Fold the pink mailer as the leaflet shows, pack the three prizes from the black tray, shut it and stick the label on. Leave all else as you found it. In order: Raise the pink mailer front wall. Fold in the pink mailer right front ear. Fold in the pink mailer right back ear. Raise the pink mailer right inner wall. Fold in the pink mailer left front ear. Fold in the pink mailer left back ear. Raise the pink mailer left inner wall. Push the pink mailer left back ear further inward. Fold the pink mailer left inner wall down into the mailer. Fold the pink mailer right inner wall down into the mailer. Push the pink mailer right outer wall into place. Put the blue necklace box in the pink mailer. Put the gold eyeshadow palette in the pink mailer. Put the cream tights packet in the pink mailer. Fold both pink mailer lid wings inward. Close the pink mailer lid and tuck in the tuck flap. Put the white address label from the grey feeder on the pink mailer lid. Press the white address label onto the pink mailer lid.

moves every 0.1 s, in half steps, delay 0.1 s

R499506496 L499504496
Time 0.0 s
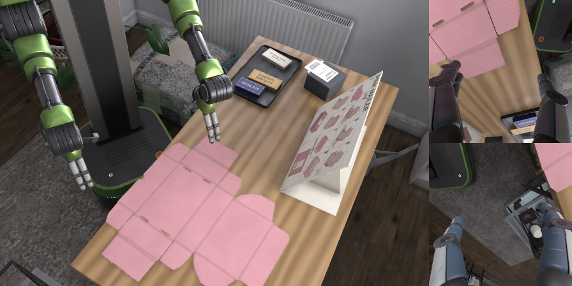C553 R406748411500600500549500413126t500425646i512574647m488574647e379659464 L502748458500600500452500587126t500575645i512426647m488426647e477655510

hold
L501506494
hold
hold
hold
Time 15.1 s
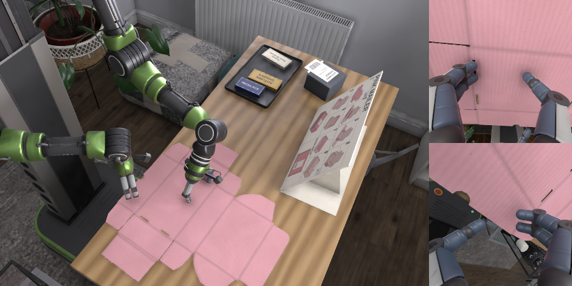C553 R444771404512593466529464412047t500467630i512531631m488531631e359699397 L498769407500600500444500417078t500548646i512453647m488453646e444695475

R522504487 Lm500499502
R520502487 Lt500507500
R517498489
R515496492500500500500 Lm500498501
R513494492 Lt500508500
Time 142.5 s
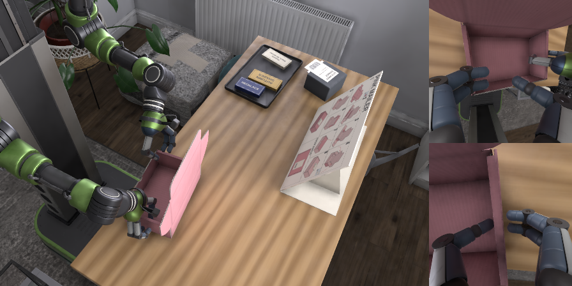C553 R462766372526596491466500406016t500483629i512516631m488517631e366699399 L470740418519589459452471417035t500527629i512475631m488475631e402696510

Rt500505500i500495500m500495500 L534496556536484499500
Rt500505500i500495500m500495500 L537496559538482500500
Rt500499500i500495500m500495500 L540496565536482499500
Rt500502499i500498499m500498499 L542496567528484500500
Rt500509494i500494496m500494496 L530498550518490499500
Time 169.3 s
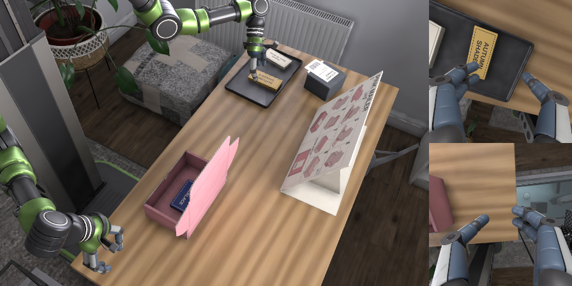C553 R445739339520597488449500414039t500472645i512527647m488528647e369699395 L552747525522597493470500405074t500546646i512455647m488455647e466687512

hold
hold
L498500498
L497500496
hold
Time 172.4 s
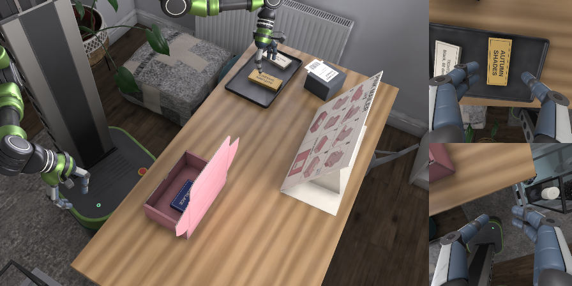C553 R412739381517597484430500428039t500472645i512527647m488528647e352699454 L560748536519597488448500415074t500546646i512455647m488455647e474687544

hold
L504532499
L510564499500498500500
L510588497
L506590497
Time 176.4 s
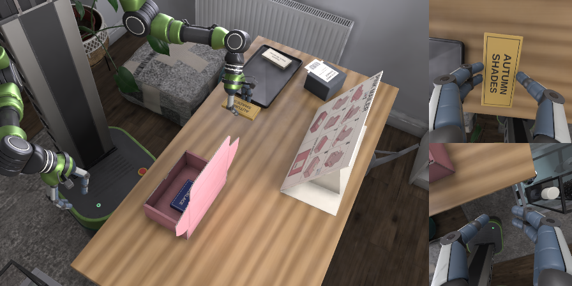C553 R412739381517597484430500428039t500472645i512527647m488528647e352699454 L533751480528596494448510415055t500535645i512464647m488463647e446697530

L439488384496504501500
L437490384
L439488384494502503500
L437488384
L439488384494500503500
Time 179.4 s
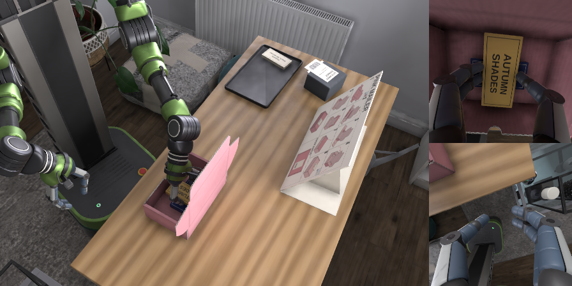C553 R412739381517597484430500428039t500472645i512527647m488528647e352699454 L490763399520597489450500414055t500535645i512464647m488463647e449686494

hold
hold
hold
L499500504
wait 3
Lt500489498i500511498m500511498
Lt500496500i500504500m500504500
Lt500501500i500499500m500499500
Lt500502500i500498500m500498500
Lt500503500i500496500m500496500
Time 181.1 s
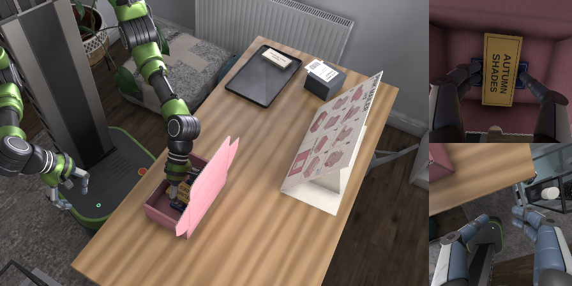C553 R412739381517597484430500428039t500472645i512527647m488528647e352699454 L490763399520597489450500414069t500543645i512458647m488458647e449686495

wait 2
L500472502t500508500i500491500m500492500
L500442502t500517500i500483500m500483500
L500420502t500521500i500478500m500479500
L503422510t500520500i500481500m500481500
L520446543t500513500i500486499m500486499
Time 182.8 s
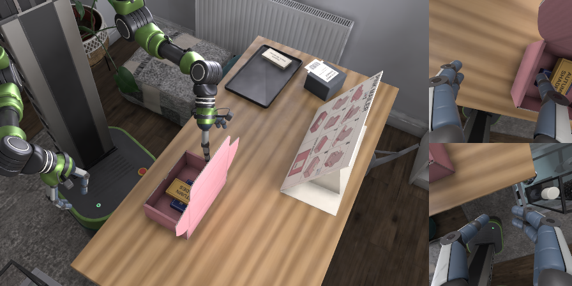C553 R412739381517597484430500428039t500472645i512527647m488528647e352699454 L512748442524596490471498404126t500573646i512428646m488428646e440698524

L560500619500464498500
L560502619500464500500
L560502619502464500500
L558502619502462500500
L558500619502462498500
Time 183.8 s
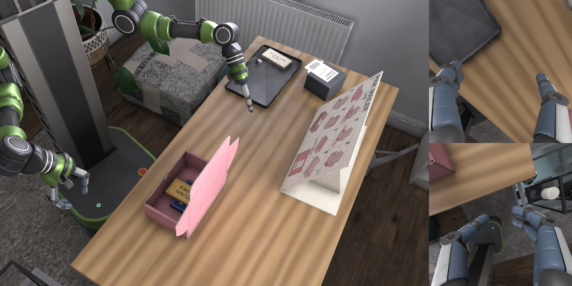C553 R412739381517597484430500428039t500472645i512527647m488528647e352699454 L539747495526596504528497404126t500573646i512428646m488428646e437699534

L560500619502466500500
L560500619500466500500
L558500619500466502500
L560500619500466502500
L560500619502468502500
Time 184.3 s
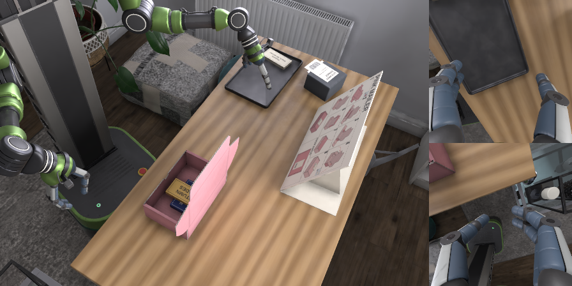C553 R412739381517597484430500428039t500472645i512527647m488528647e352699454 L553748522523597511552497415126t500573646i512428646m488428646e444698536

L560500619501470504500
L558500619501472504500
L558498619501478504500
L558500619501484504500
L558498621
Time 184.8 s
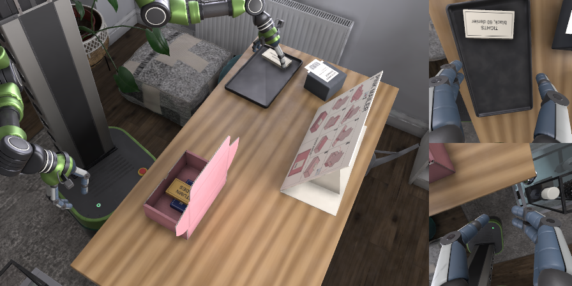C553 R412739381517597484430500428039t500472645i512527647m488528647e352699454 L566748548517597515570499428126t500573646i512428646m488428646e459694541

L555498613
L536498578
L516498538
hold
hold
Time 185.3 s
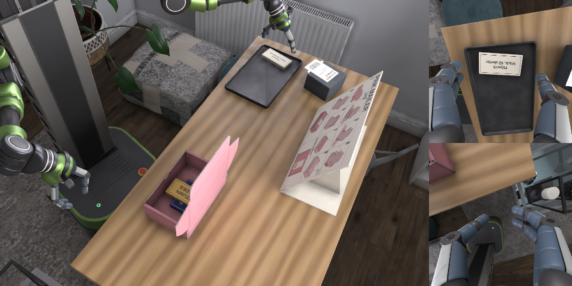C553 R412739381517597484430500428039t500472645i512527647m488528647e352699454 L577747569515598516572500431126t500573646i512428646m488428646e472687549

L498500498
hold
hold
hold
L498500498
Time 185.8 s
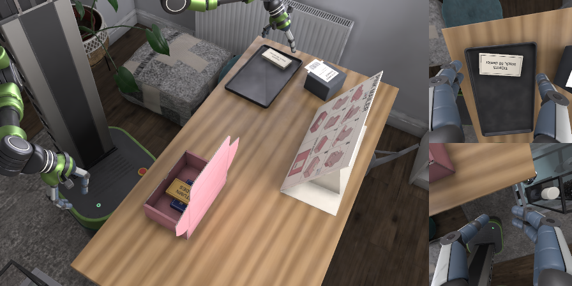C553 R412739381517597484430500428039t500472645i512527647m488528647e352699454 L577747569515598516572500431126t500573646i512428646m488428646e472687549

L498500498
hold
hold
L500532498500498500500t500501500i500499500m500499500
L502564498500496500500
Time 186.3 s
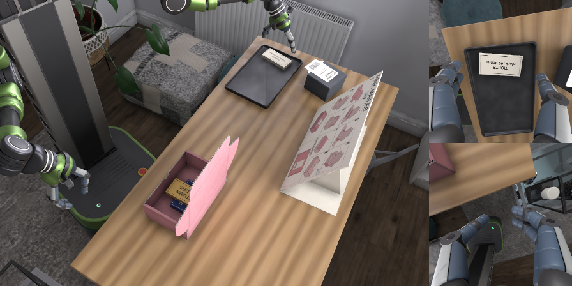C553 R412739381517597484430500428039t500472645i512527647m488528647e352699454 L577748569515597516572500431126t500573646i512428646m488428646e472687549

L500588498
L500588500
L498574500
L498554500
L498528500
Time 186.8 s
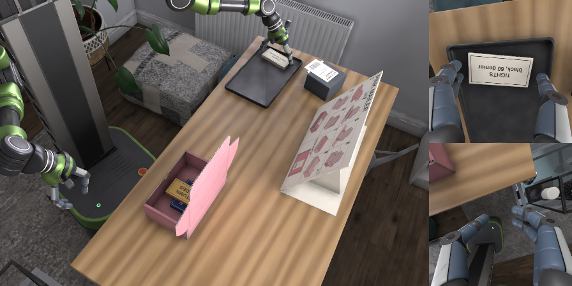C553 R412739381517597484430500428039t500472645i512527647m488528647e352699454 L577765568515598516574500432126t500574646i512427646m488427646e476684550

hold
L498502500
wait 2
Lt500492500i500509500m500509500
Lt500488500i500513500m500513500
Li500512500m500512500
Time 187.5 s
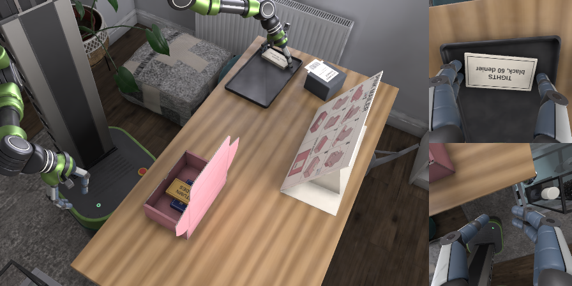C553 R412739381517597484430500428039t500472645i512527647m488528647e352699454 L577767568515598516574500432126t500572646i512429647m488429647e477684550

Lt500497500i500500501m500499500
Lt500494503i500504502m500503502
Lt500487504i500509503m500509503
Lt500484504i500515503m500515503
hold
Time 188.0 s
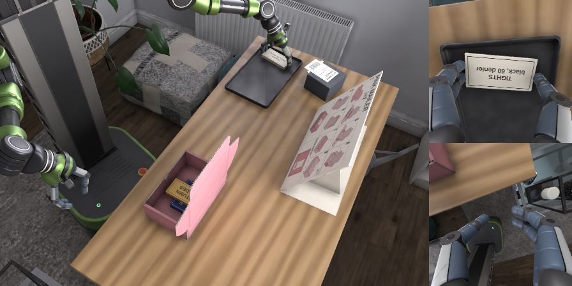C553 R412739381517597484430500428039t500472645i512527647m488528647e352699454 L577767568515598516574500432116t500567646i512434647m488434647e477684550

Lt500484502i500515502m500515502
hold
Li500514502m500514502
Lt500484503
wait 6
L498486500
L498470500
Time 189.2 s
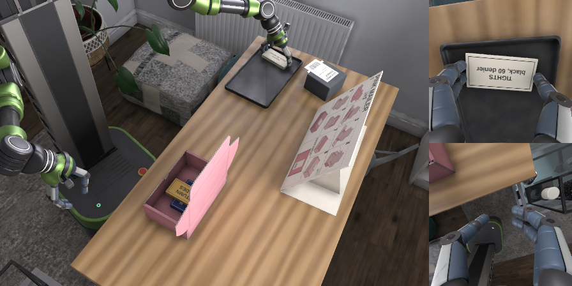C553 R412739381517597484430500428039t500472645i512527647m488528647e352699454 L577767568515598516574500432114t500566646i512435647m488436647e477684550

L498446498
L493432493
L476444459
L456466420
L440484392500504498500
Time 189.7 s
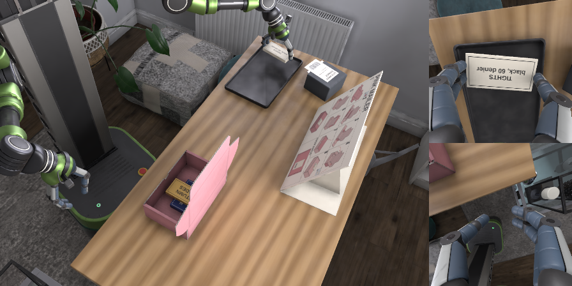C553 R412739381517597484430500428039t500472645i512527647m488528647e352699454 L576757567515597516574500432114t500566646i512435647m488436647e472687548

L436490382502508498500
L434492382501516496500
L437492384499524496500
L435492384499528496500
L437492384499530496500
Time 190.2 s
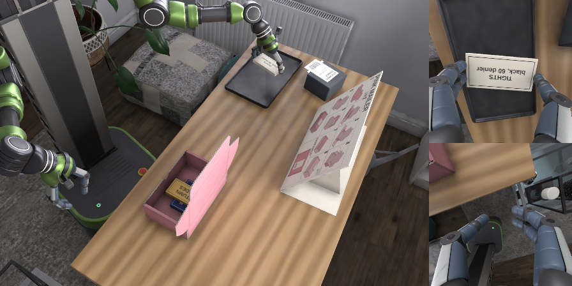C553 R412739381517597484430500428039t500472645i512527647m488528647e352699454 L563754541519597516568499426114t500566646i512435647m488436647e454695539

L437492384499532496500
L437492384499532496500
L437492384500534498500
L437492384498534500500
L437490384498536500500
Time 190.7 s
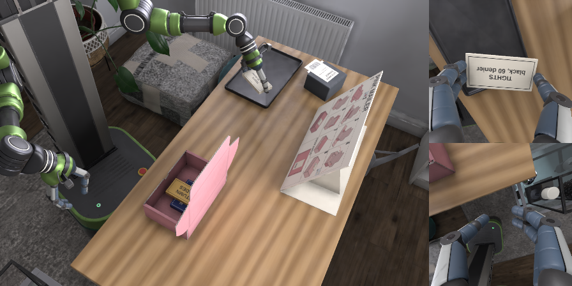C553 R412739381517597484430500428039t500472645i512527647m488528647e352699454 L549752515525596511548498412114t500566646i512435647m488436647e441698535

L435492384498536500500
L437492384498536500500
L437492384498536500500
L437492384500538500500
L437492384500538500500
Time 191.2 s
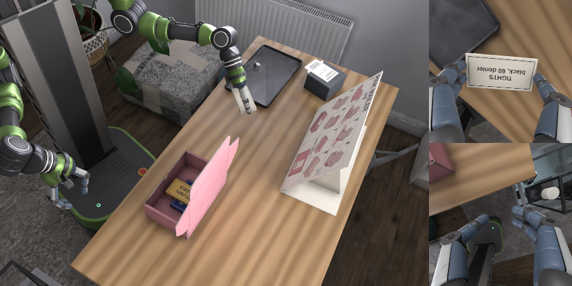C553 R412739381517597484430500428039t500472645i512527647m488528647e352699454 L535749489527596504522497402114t500566646i512435647m488436647e435699534

L439492386498538500500
L439490386498538500500t500483503i500512502m500512502
L439490386498538502500
L437492384500538502500
L439492384500536502500
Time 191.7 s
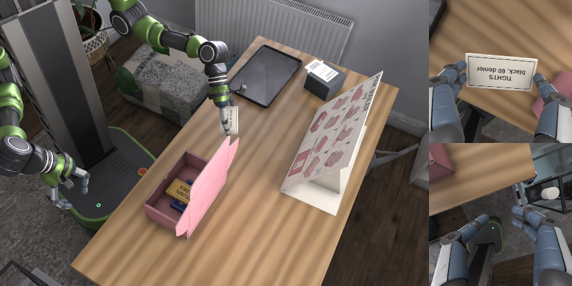C553 R412739381517597484430500428039t500472645i512527647m488528647e352699454 L521747462527596496493498400114t500566646i512435647m488435647e436699531

L439490384500536502500
L439490384500534502500
L437490384501534504500
L437490384503534504500
L437490384503532504500
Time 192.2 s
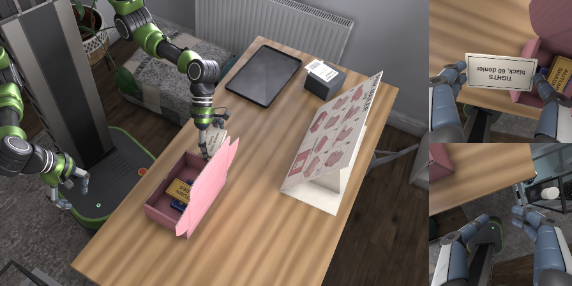C553 R412739381517597484430500428039t500472645i512527647m488528647e352699454 L507745436524597491466499406114t500566646i512435647m488435647e441697521

L439490384503526504500
L439490384501518504500
L439490386500510502500
L440492392
L457494425
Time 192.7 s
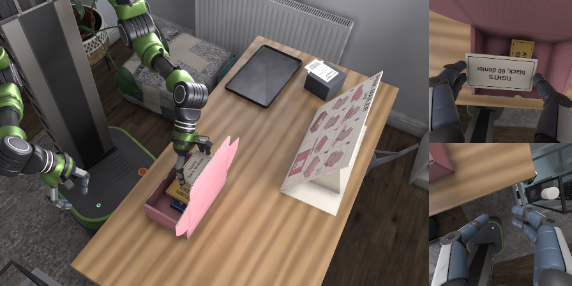C553 R412739381517597484430500428039t500472645i512527647m488528647e352699454 L493743410520597489450501414114t500566646i512435647m488435647e446692505

L479496465
hold
hold
hold
hold
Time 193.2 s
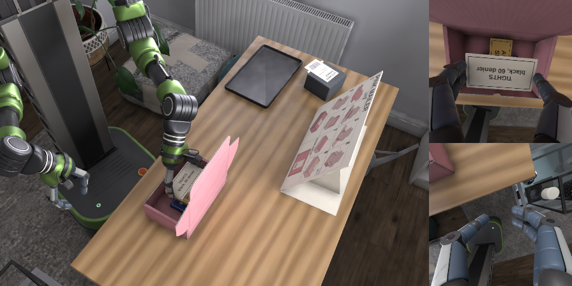C553 R412739381517597484430500428039t500472645i512527647m488528647e352699454 L488742400520597489449500414114t500566646i512435647m488435647e446689498

hold
L500502502
hold
L501502504
hold
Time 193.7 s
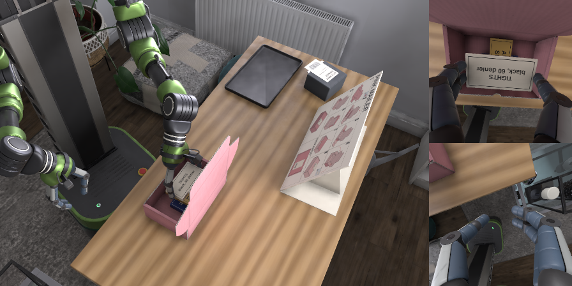C553 R412739381517597484430500428039t500472645i512527647m488528647e352699454 L488742400520597489449500414114t500566646i512435647m488435647e447689499

hold
hold
L500528502
L500556502
L500576502
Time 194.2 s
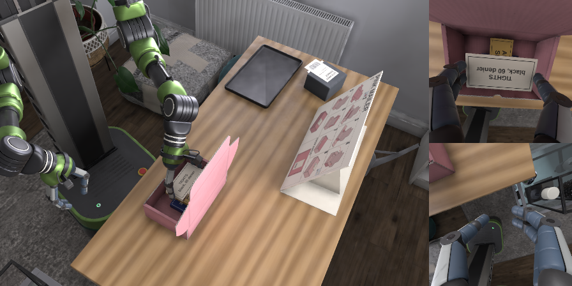C553 R412739381517597484430500428039t500472645i512527647m488528647e352699454 L488745400520597489449500414114t500566646i512435647m488435647e447689499

L500574502
L500560502
L501542504
L500524502
L498512502
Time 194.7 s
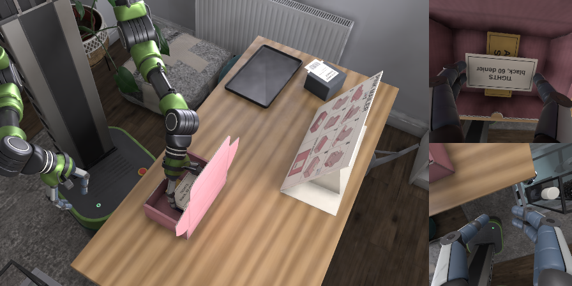C553 R412739381517597484430500428039t500472645i512527647m488528647e352699454 L488759400520597489449500414114t500566646i512435647m488435647e447688497

L498506502
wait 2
Lt500482503i500512502
hold
Lt500487503i500509502m500509502
Lt500496501i500503501m500503501
Lt500501500i500499500m500499500
Lt500502500i500498500m500498500
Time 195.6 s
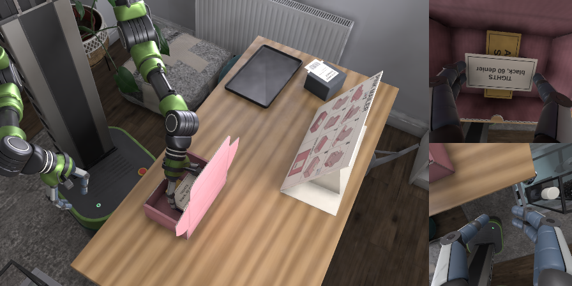C553 R412739381517597484430500428039t500472645i512527647m488528647e352699454 L488760400520597489449500414116t500567646i512434647m488434647e447688497

Lt500503500i500497500m500497500
Lt500504500i500496500m500496500
Lt500505500i500496500m500495500
Li500497500m500497500
hold
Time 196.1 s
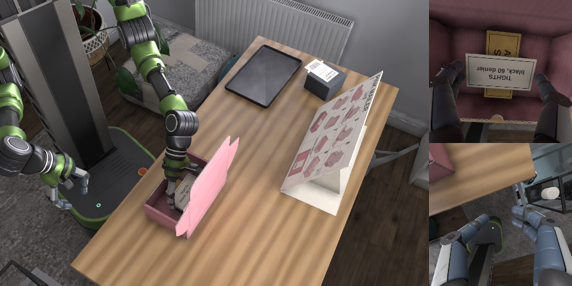C553 R412739381517597484430500428039t500472645i512527647m488528647e352699454 L488760400520597489449500414126t500573645i512429646m488428646e447688497

hold
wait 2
R520488515497490494500t500498500i500502500m500501500 L500478502t500491500i500509500m500509500
R539478531492480489500 L500456502t500488500i500512500m500513500
R548472537489472483500 L500440502t500488500i500512500m500512500
R546472536489466479500m500501500 L499440508t500489500i500511500m500512500
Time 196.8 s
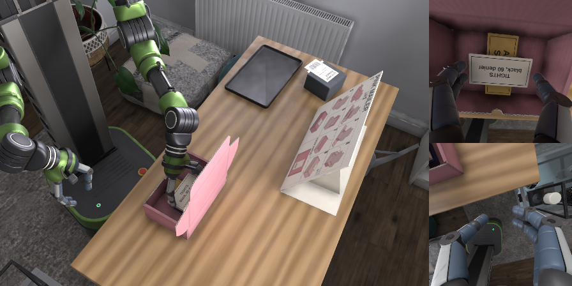C553 R416737384522596483436501423041t500470645i512529647m488528647e352699454 L488755400520597488449500414110t500564646i512437647m488438647e447688498

R543474532488464475500 L499444533498508498500t500489500i500512500m500512500
R543476530488462475500 L498452559495516497500t500489500i500512500m500512500
R541476532488462475500 L498460571493528493500t500489500i500511500m500512500
R541474532488462473500 L498466571490536489500t500489500i500512500m500512500
R541476532488462473500 L500470567488542490500t500489500i500512500m500512500
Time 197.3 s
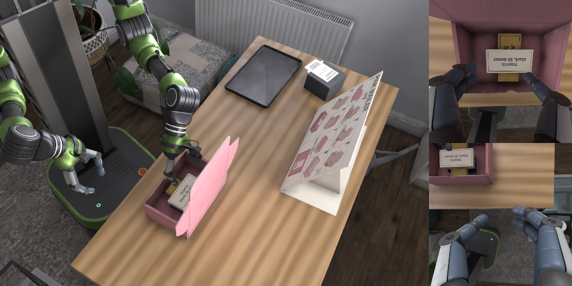C553 R427730390543589483460502408042t500470645i512529647m488529647e351699456 L488743409521596483440499420077t500548646i512454647m488455647e444693506

R543476532488464473500 L499472563488542490500t500489500i500512500m500512500
R550474535490468475500 L501472563486542490500t500488500i500512500m500511500
R552472535493472479500 L499472563486542488500t500494500i500505500m500505500
R538478527496482486500 L499472563484542488500t500495500i500505500m500504500
L499472565482540488500
